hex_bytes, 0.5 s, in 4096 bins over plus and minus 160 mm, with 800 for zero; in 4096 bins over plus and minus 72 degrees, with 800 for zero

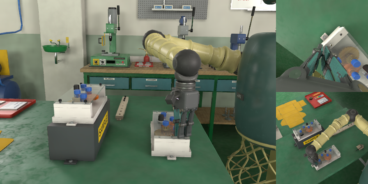R 156 329 763, 1 100 0, -42 0 91, 8. Base. Camera 1271, 0 25 97, 100 -2 0

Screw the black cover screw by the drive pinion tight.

7D58637FC7FC7FEE2CFFF800800800
